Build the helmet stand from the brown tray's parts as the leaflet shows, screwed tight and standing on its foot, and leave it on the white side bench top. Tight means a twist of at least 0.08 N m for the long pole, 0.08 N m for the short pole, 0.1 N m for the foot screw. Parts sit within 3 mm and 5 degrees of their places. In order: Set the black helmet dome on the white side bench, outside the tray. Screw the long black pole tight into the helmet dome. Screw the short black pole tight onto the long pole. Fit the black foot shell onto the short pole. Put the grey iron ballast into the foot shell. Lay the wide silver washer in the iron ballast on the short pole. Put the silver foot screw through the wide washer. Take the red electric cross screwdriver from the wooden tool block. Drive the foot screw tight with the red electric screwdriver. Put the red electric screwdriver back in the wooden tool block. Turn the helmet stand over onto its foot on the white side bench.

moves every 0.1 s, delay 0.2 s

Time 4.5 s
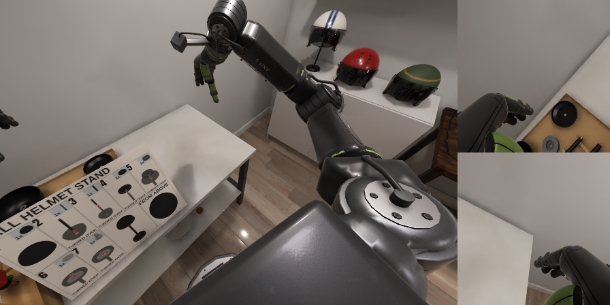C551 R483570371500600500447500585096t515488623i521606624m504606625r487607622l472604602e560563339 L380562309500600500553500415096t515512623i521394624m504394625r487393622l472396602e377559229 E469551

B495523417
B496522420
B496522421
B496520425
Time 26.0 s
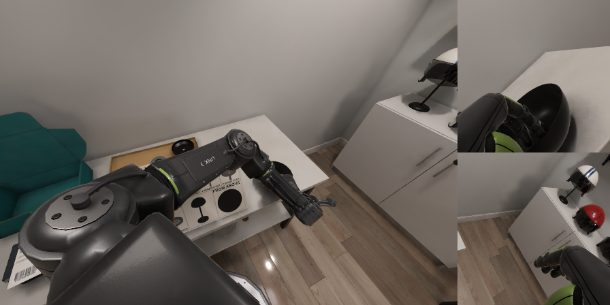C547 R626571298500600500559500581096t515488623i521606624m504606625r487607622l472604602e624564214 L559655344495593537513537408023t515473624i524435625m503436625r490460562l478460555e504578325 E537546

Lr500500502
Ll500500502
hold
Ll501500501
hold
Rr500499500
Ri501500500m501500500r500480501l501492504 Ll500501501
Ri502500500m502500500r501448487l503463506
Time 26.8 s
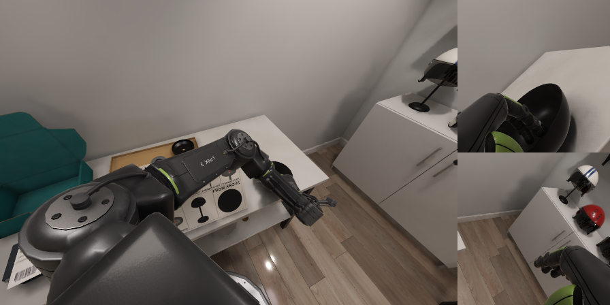C547 R626571298500600500559500581096t515488623i521606624m504606625r487607622l472604602e624564214 L559655344495593537513537408022t515472624i524435625m506435625r490460566l479460559e504578325 E537546

Ri502500500r502439457l507439486
Rr502461448l506449460
Rr502488463l504476457
Rr501499489l500496474
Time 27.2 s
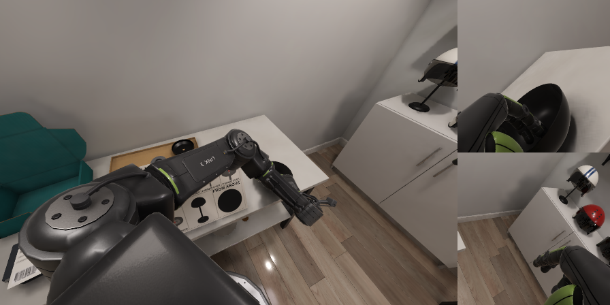C547 R626571298500600500559500581096t515488623i523605624m506606625r489544592l477550598e624564214 L559655344495593537513537408022t515472624i524435625m506435625r490460566l479461560e504578325 E537546

Rr500500498l500501490
Rt500505501i500493501m500494500r500500497l500501495 L499498500t500504500i500496500m500496500
Rt500512501i500485501m500488500 L499489496
Rt500514501i500486501m500488500 L499479493498500500500
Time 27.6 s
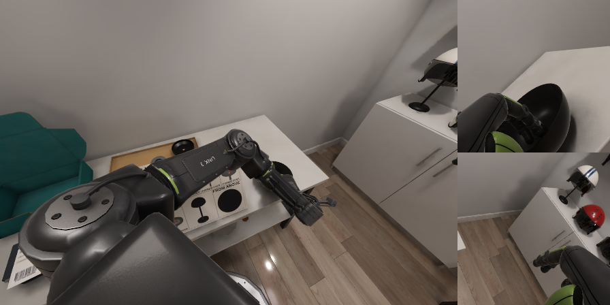C547 R626571298500600500559500581096t515488623i523605624m506606625r490540569l479539561e624564214 L559655344495593537513537408023t515472624i524435625m506435625r490460566l479461560e504578325 E537546

Rt500513500i501489500m500488500 L500474492492500499500e494481511
Rt500512500i501489500m500488500 L501474493486500498500e488478515
Rt500513500i500490500m500488500 L502471496483501498500e486475516
Rt500512500i500489500m501488500 L504468501484504499500e485475515
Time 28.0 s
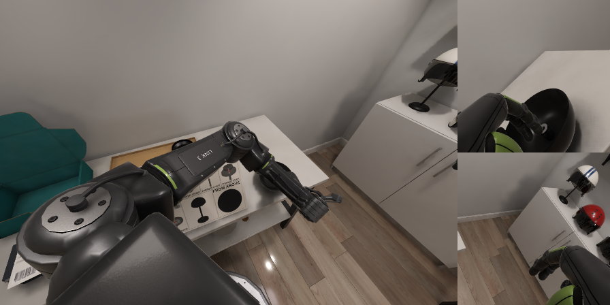C547 R626571298500600500559500581069t515505624i524587626m506590625r490540566l478539559e624564215 L559647341496595530513530405030t515476624i524431625m506431625r490460566l479461560e503574328 E537546

Rt500511500i500495500m501488500 L509462510488510500500
Rt500502500i500494500m500495500 L513458519493515502500
Rt500502500i500496500m500496500 L515455523496517502500
Rt500499500i500499500m500499500 L514454525497518502500
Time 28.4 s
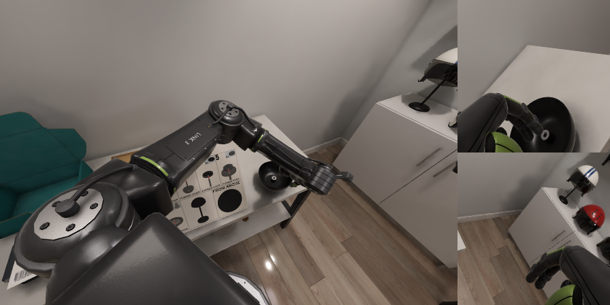C547 R626571298500600500559500581041t515519624i524576626m507574625r490540566l478539559e624564214 L563633343498599510503510401030t515476624i524431625m506431625r490460566l479461560e496563335 E537546

Rt500508499i499497499m500495499r500500499l500500499 L511454524498519502500e487471506
Rt500503500i500499500m500499500r500501500l501500500 L508454524499519502500
Rt500506499i500496499m500497499r500500499 L505453524499519502500
Rt500499500i501500500m500501500r499500500l500500501 L501454523499519502500
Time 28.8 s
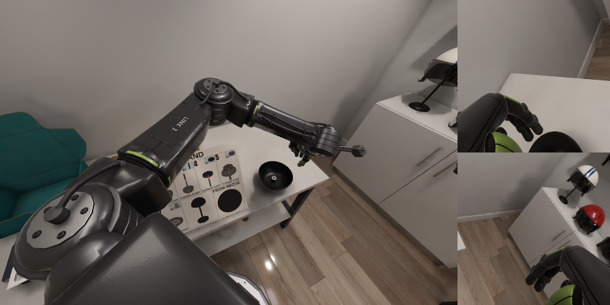C547 R626571298500600500559500581034t515522624i523572625m506571625r490540566l478539559e624564214 L569614353497600507475506403030t515476624i524431625m506431625r490460566l479461560e490550338 E537546

Ri500501500 L497455523500519502500
L493458522501518502500e481482503
L489461522501518503500e480483502
Rr501500500 L485463523501519503500
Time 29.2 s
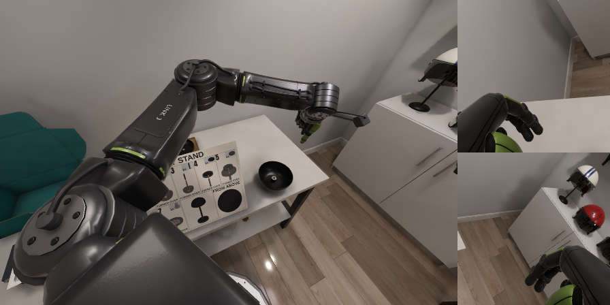C547 R626571298500600500559500581034t515523624i524571625m506571625r489540566l478539560e624564214 L569595363495600507449504414030t515476624i524431625m506431625r490460566l479461560e482541340 E537546

L481468523500519502500
L478473522500518502500
L474480521500517503500
L472485520500517503500
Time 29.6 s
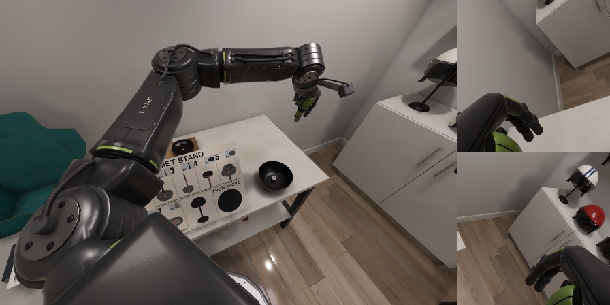C547 R626571298500600500559500581034t515522624i524572625m506571625r490540566l478539560e624564214 L563580373494599509428502431030t515476624i524431625m506431625r490460566l479461560e473536341 E537546

L469491519500518502500
L466496519500519502500e475506502
L462501518500519503500
L463504516500517503500
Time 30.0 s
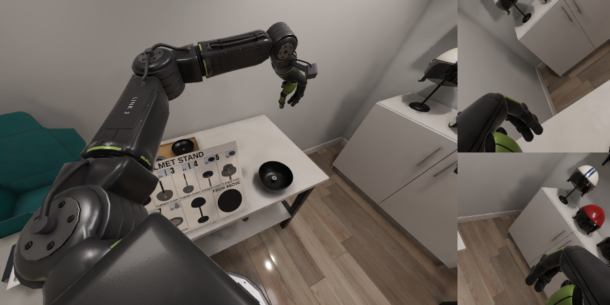C547 R626571298500600500559500581034t515522624i524572625m506571625r490540566l478539560e625564214 L551575382493599511412499452030t515476624i524431625m506431625r490460566l479461560e462537342 E537546

L476504509499511502500
hold
L500499499
hold
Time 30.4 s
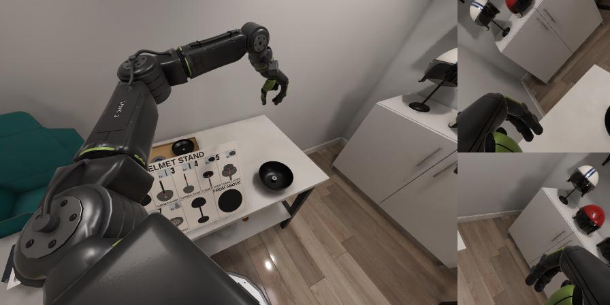C547 R626571298500600500559500581034t515522624i524572625m506571625r490540566l478539560e625564214 L539576387492599512404496471030t515476624i524431625m506431625r490460566l479461560e453540342 E537546

hold
hold
R498498499
R498498498 L499499498
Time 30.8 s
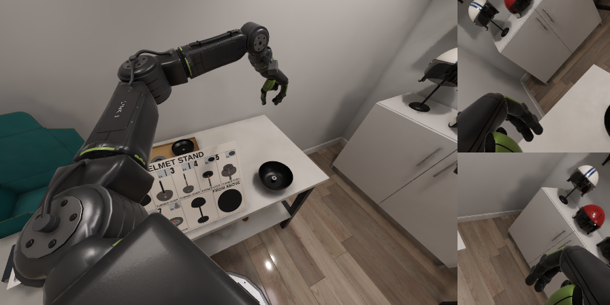C547 R626571298500600500559500581034t515522624i524572625m506571625r490540566l478539560e625564214 L539577388492599512405495471030t515476624i524431625m506431625r490460566l479461560e453540343 E537546

hold
L500498498
hold
hold
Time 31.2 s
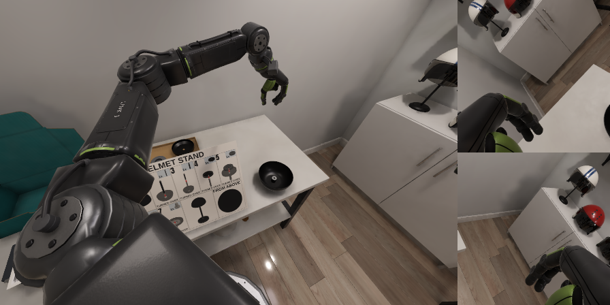C547 R626571298500600500559500581034t515522624i524572625m506571625r490540566l478539560e625564214 L539577387492599512405495471030t515476624i524431625m506431625r490460566l479461560e453540343 E537546

L482507504500508501500
L464515509500516502500
L455521510499518503500
L456523508499518503500
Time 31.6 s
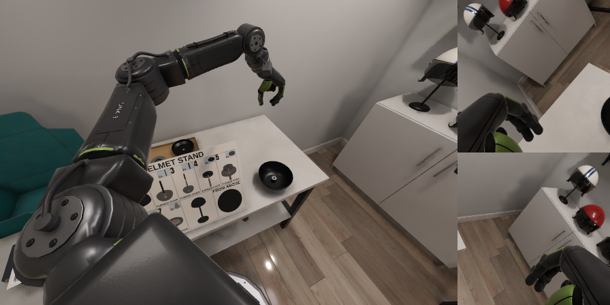C547 R626571298500600500559500581034t515522624i524572625m506571625r490540566l478539560e624564214 L534579389491599512403494478030t515476624i524431625m506431625r490460566l479461560e451541343 E537546

L457526505499519502500e480513497
L457527502500519502500e479513496
L457529498500519503500e480512495
L458529496500519503500
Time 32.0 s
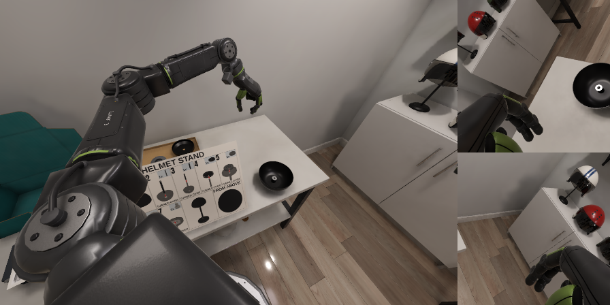C547 R626571298500600500559500581034t515522624i524572625m506571625r490540566l478539560e625564214 L516589392492599514401491506030t515476624i524431625m506431625r490460566l479461560e441548341 E537546

L458529494499519502500
L458530492499519502500
L460529490500519502500
L460529488499519503500
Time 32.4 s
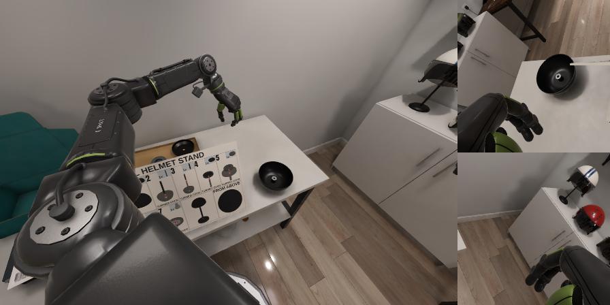C547 R626571298500600500559500581034t515522624i524572625m506571625r490540566l478539560e625565214 L498603390493598516407488533030t515476624i524431625m506431625r490460566l479461560e432553339 E537546

L461528486499519503500
L461528484499518502500
L462526481498518502500
L462525480497519502500
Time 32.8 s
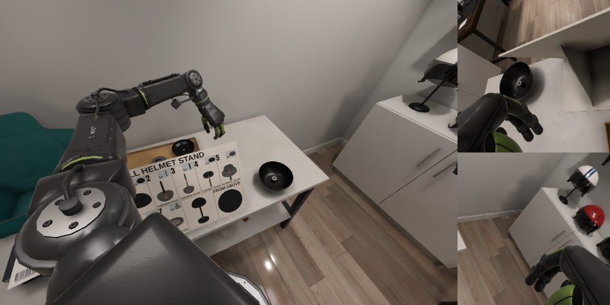C547 R626571298500600500559500581034t515522624i524572625m506571625r490540566l478539560e625564214 L481616386494598517420485558030t515476624i524431625m506431625r490460566l479461560e424558335 E537546

L463524479497519502500
L463523477497519502500
L464522476496518502500e489500493
L466522476496517502500
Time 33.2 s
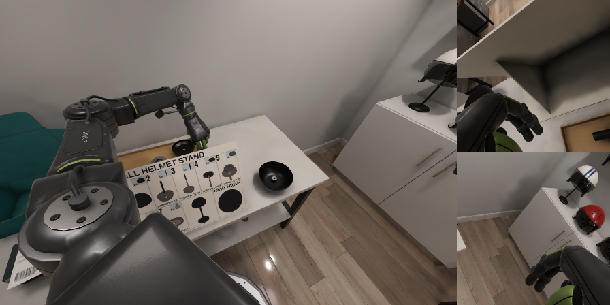C547 R626571298500600500559500581034t515522624i524572625m506571625r490540566l478539560e625564214 L465627377496599515440486578030t515476624i524431625m506431625r490460566l479461560e418560331 E537546

L473524480497515502500
L480527485497511501500
L489528492498505501500
L497525497
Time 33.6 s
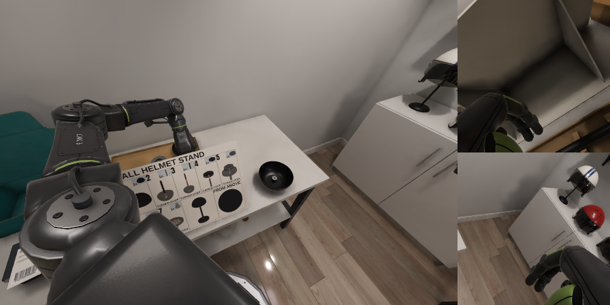C547 R626571298500600500559500581034t515522624i524572625m506571625r490540566l478539560e625564214 L452638368496599511460489591030t515476624i524431625m506431625r490460566l479461560e413560328 E537546

L501515498
hold
hold
hold
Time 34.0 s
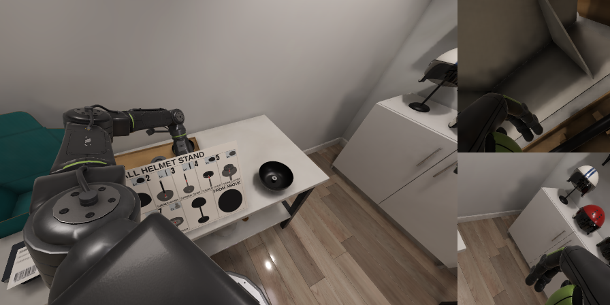C547 R626571298500600500559500581034t515522624i524572625m506571625r490540566l478539560e625564214 L450647367496599509463490592030t515476624i524431625m506431625r490460566l479461560e415564329 E537546

L500498499
hold
R501499499 L501498500
R502499498
L501498499
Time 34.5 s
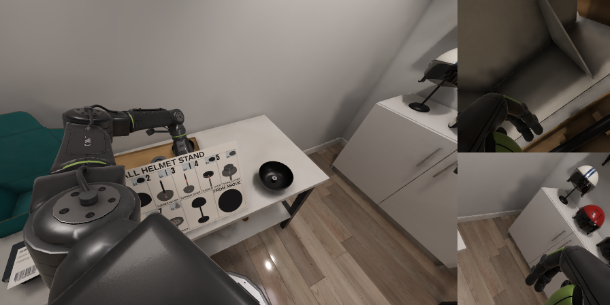C547 R626571298500600500559500581034t515522624i524572625m506571625r490540566l478539560e625564214 L450646367496599510463490592030t515476624i524431625m506431625r490460566l479461560e415564329 E537546

hold
hold
hold
R500500499
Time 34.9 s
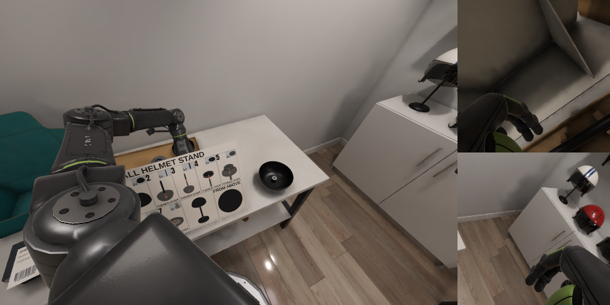C547 R626571298500600500559500581034t515522624i524572625m506571625r490540566l478539560e625564214 L450646367496599510463490592030t515476624i524431625m506431625r490460566l479461560e415564329 E537546

R499500499500499501500
R497502500500498502500
R494503500501497504500
R491505501501496506500
R490506502501496507500e500501498
R487507503501495509500e500500499
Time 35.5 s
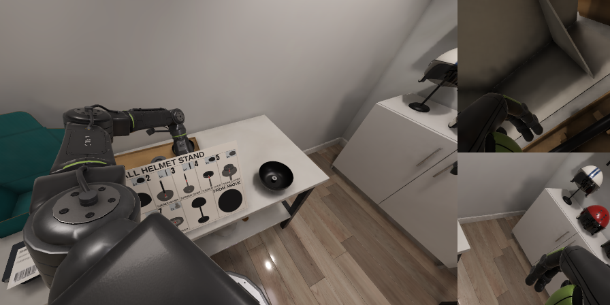C547 R625572298497600500557501582034t515522624i524572625m506571625r490540566l478539560e625565214 L450646367496599510463490592030t515476624i524431625m506431625r490460566l479461560e415564329 E537546

R484507503502494510500e500502498
R481508503502493512500e500504497
R479507503503492514500e500504497
R477505504504492517500e500504496
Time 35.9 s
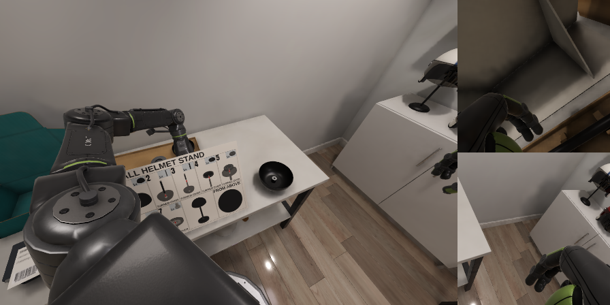C547 R619575300484599501550507586034t515522624i524572625m506571625r490540566l478539560e625566213 L450647367496599510463490592030t515476624i524431625m506431625r490460566l479461560e415564329 E537546

R476503504504493519500e500504495
R474501503505493520500e499507497
R474499502505493522500e499507496
R474495503506494524500e499507495
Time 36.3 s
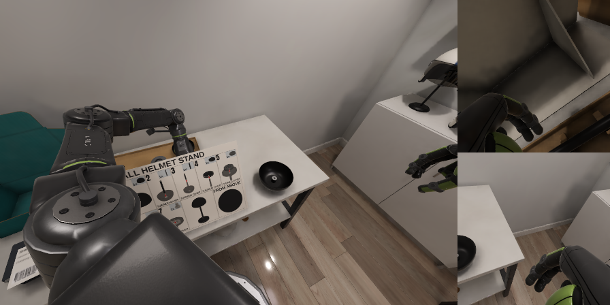C547 R608577302462592502538513592034t515522624i524572625m506571625r490540566l478539560e625567211 L450646367496599510463490592030t515476624i524431625m506431625r490460566l479461560e415564329 E537546

R475490503506496526500e500505493
R478486503507498528500e500505493
R482481503507499529500e499507494
R487477503507501531500e499507493
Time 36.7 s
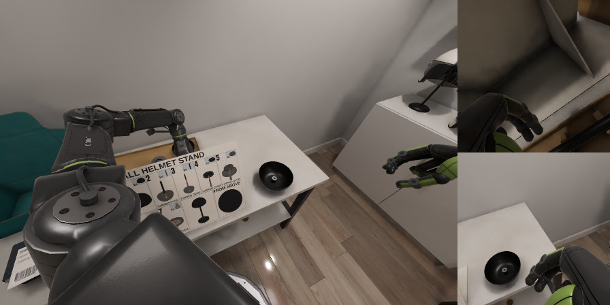C547 R595575304432573504524517596034t515522624i524572625m506571625r490540566l478539560e625570209 L450647367496599509463490592030t515476624i524431625m506431625r490460566l479461560e415564329 E537546

R494474504507503533500e499507494
R500472506506505535500e498509494
R507470509504507536500e498508496
R515471513502510539500e497511498
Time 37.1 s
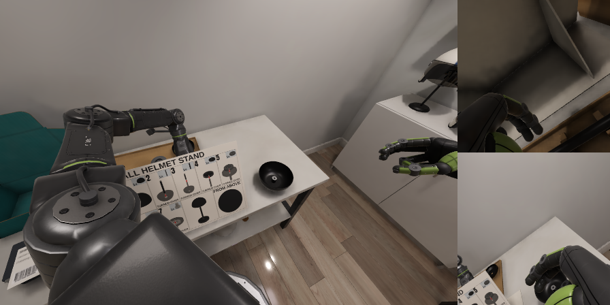C547 R589564307407535510517516597034t515522624i524572625m506571625r490540566l478539560e625573206 L450646367496599510463490592030t515476624i524431625m506431625r490460566l479461560e415564329 E537546

R521474518499512544500e496513501
R526479525494512551500e494516507
R527491536488510561500e491521517
R521509549480506570500
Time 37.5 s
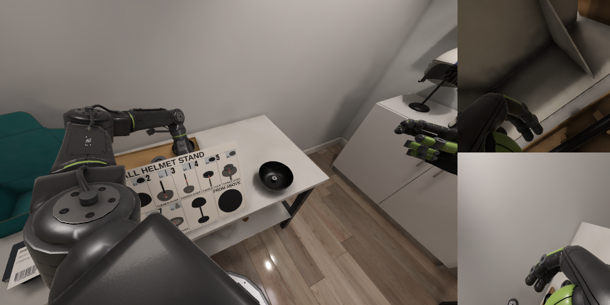C547 R594550313405479524519524595034t515522624i524572625m506571625r490540566l478539560e624577205 L450646367496599509463490592030t515476624i524431625m506431625r490460566l479461560e415564329 E537546

R507525556475501573500
R491535554475496569500
R479541548477492565500
R471542542478491561500
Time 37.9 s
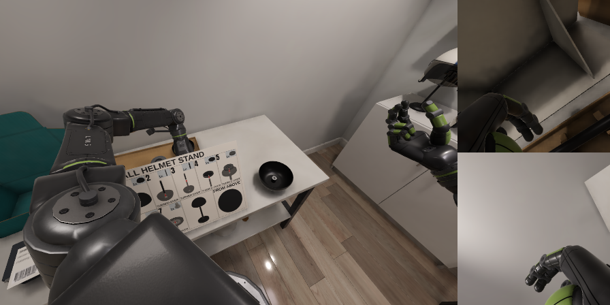C547 R605550334462420547487555582035t515522624i524572625m506572625r490540566l478539560e618587215 L450646367496599510463490592030t515476624i524431625m506431625r490460566l479461560e415564329 E537546

R465542536479490558500
R462542531480490555500
R461542527480491554500
R461542523479493554500e471514523
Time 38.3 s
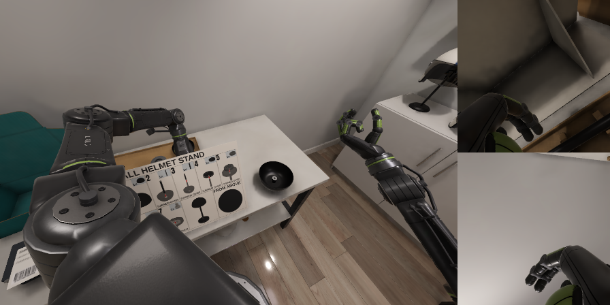C547 R596569354525436573430540559035t515522624i524572625m506572625r490540566l478539560e607597228 L450646367496599510463490592030t515476624i524431625m506431625r490460566l479461560e415563328 E537546

R461545520477495555500e472511522
R465552516474498557500e474508520
R473558509471501554500
R485557501471503544500
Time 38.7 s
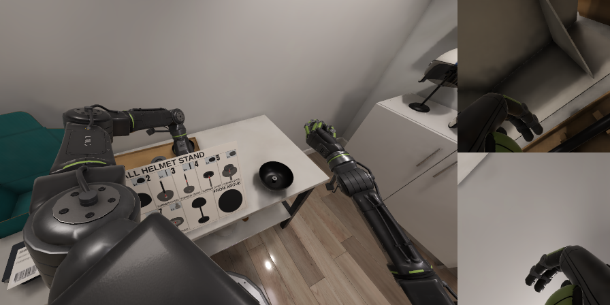C547 R581590366545494589411489545035t515522624i524572625m506572625r490540566l478539560e595604238 L450646367496599510463490592030t515476624i524431625m506431625r490460566l479461560e415563328 E537546

R494551493473503532500e494500507
R500544488476502523500e496500504
R500539485478500518500e499499502
R501533484481499515500e502497502
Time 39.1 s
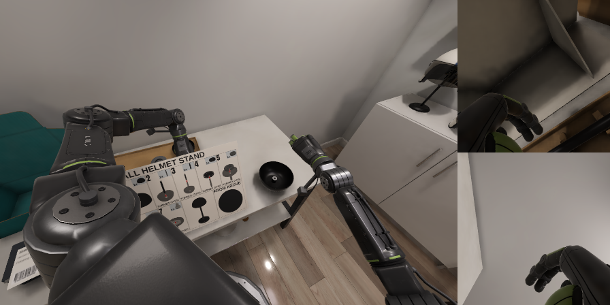C547 R573617367531557576432457560035t515522624i524572625m506572625r490540566l478539560e589605242 L450646367496599510463490592030t515476624i524431625m506431625r490460566l479461560e415563328 E537546

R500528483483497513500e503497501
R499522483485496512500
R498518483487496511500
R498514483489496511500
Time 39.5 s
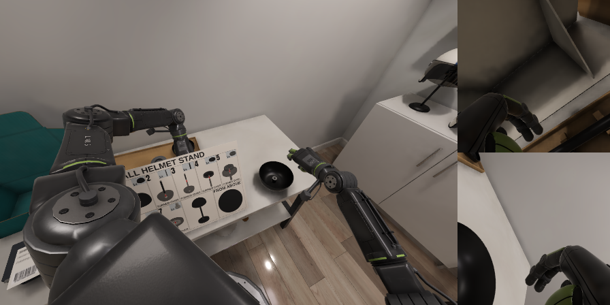C547 R572634361513582556441462571035t515522624i524572625m506572625r490540566l478539560e589605242 L450646367496599510463490592030t515476624i524431625m506431625r490460566l479461560e415563328 E537546

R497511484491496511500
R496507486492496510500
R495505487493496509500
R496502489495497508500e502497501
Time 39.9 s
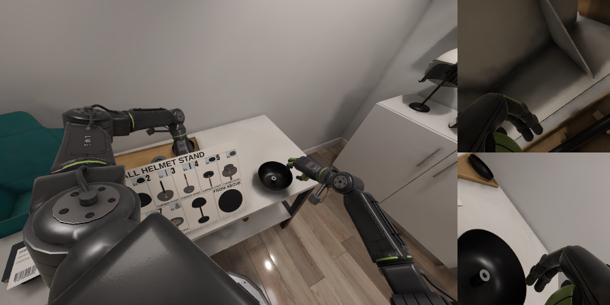C547 R570641354496591541442464574035t515522624i524572625m506572625r490540566l478539560e591604242 L450646367496599510463490592030t515476624i524431625m506431625r490460566l479461560e415563328 E537546

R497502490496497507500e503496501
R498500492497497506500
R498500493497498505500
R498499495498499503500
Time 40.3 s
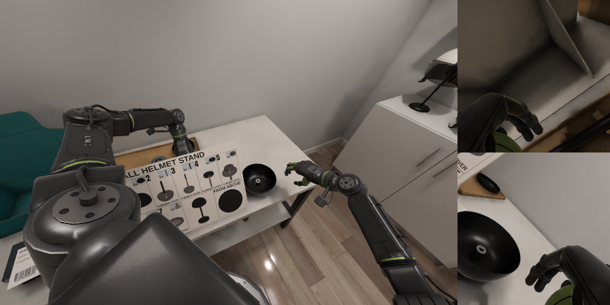C547 R568643349483593533443464574035t515522624i524572625m506572625r490540566l478539560e592604241 L450646367496599510463490592030t515476624i524431625m506431625r490460566l479461560e415564328 E537546

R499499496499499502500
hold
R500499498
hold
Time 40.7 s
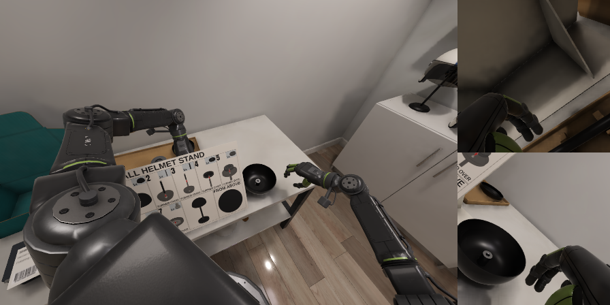C547 R567643347478593530443463573035t515522624i524572625m506572625r490540566l478539560e592604241 L450646367496599510463490592030t515476624i524431625m506431625r490460566l479461560e415564328 E537546

hold
hold
R488498496
R476497493
R469497491
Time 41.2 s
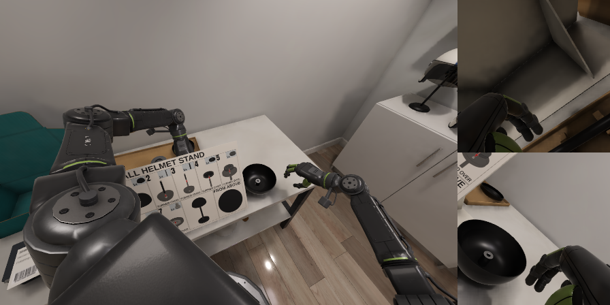C547 R566643347477593529443463573035t515522624i524572625m506572625r490540566l478539560e592604241 L450646367496599510463490592030t515476624i524431625m506431625r490460566l479461560e415564328 E537546

R468497491
R467499491e497506496
R470502491e496505497
R481510492
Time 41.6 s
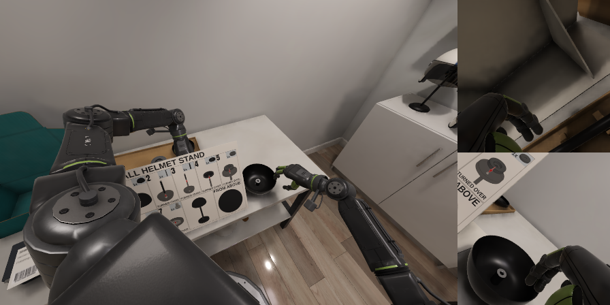C547 R553643344477593529443463573035t515522624i524572625m506572625r490540566l478539560e591607238 L450646367496599510463490592030t515476624i524431625m506431625r490460566l479461560e415564329 E537546

R491518493
R498520496
R499517499
R499514502
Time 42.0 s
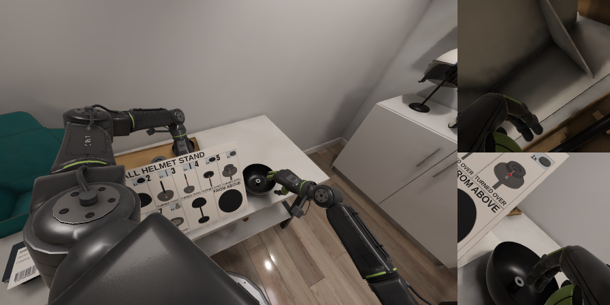C547 R546649341477593529443463573035t515522624i524572625m506572625r490540566l478539560e589610236 L450646367496599510463490592030t515476624i524431625m506431625r490460566l479461560e415564329 E537546

R498512503
R498507501
hold
hold
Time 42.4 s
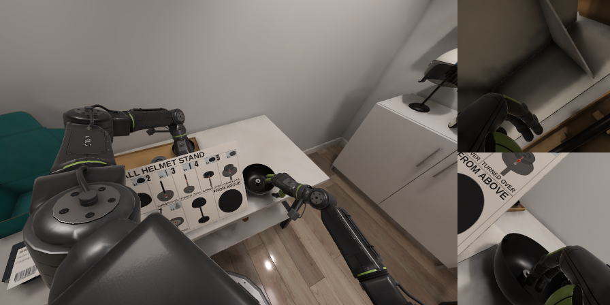C547 R545655342477593529443463573035t515522624i524572625m506572625r490540566l478539560e585612237 L450646367496599510463490592030t515476624i524431625m506431625r490460566l479461560e415564329 E537546

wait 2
Rt500504500i500496500m500496500
hold
Rt500504500i500496500m500496500
Rt500503500i500496500m500496500
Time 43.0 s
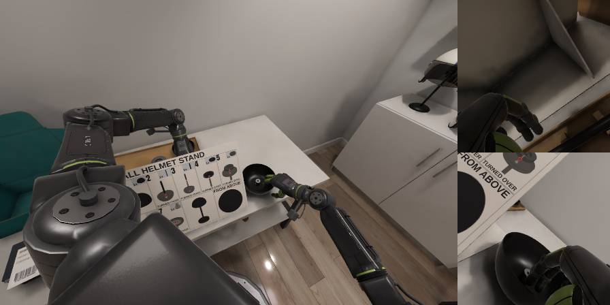C547 R545655342477593529443463573033t515523624i524571625m506571625r490540566l478539560e585612237 L450646367496599510463490592030t515476624i524431625m506431625r490460566l479461560e415564329 E537546

Rt500503500i500496500m500496500
Rt500503500i500495500m500496500
Rt500503500i500495500m500496500
Rt500503500i500495500m500496500
